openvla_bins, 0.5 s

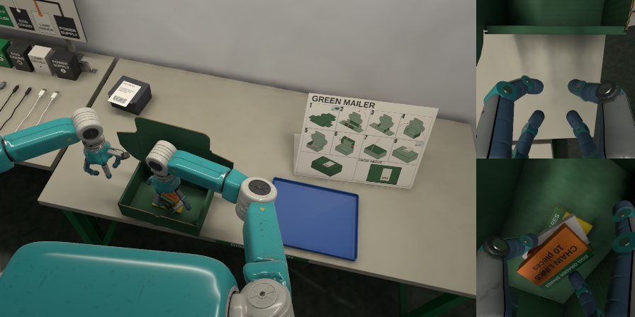R -224 119 1218, -7 58 81, -54 67 -52, 54, tips 0 -35 123, 81 0 119, 0 32 123, -80 0 119. L -412 32 1179, -6 57 82, 50 73 -47, 43, tips 0 28 123, 28 0 123, 0 -29 124, -28 0 123. Base. Camera 1983, 6 -57 -82

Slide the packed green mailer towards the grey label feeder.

129 122 119 128 123 121 115 128 128 128 134 128 123 128 128 128 122 128 124 128 128 128 128 128 128 87 128 128 128 128 128 128 128 128 128 128 128 128 128 128 128
